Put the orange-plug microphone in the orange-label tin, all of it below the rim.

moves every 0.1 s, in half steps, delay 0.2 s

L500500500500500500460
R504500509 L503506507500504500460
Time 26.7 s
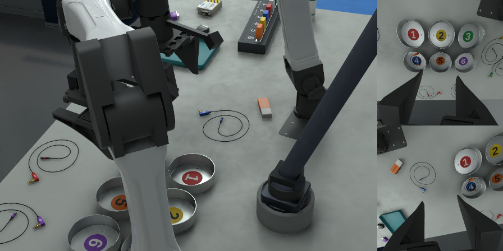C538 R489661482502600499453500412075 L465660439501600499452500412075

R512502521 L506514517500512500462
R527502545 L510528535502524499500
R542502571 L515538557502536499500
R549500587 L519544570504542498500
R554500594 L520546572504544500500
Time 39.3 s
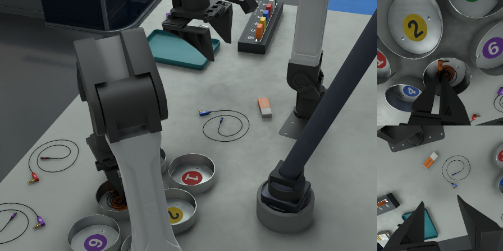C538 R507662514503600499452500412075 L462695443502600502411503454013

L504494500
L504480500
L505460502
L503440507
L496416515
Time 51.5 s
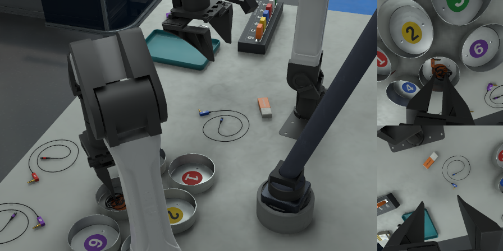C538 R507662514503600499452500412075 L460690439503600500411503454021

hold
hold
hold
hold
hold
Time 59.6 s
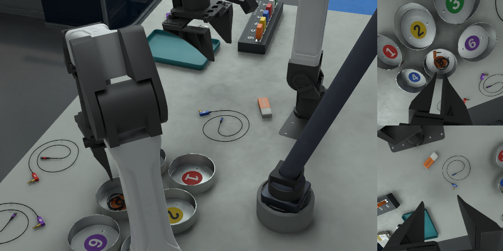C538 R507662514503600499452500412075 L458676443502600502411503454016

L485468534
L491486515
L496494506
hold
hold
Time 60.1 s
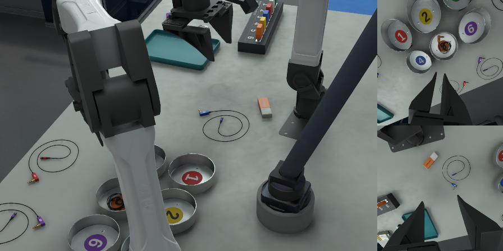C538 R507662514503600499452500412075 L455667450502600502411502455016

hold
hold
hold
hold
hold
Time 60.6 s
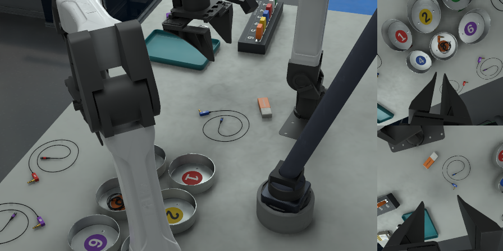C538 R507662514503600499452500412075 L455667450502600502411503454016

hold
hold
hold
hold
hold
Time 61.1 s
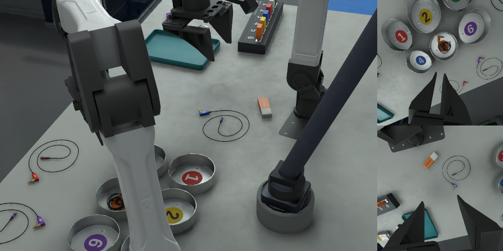C538 R507662514503600499452500412075 L455667450502600502411503454016

done
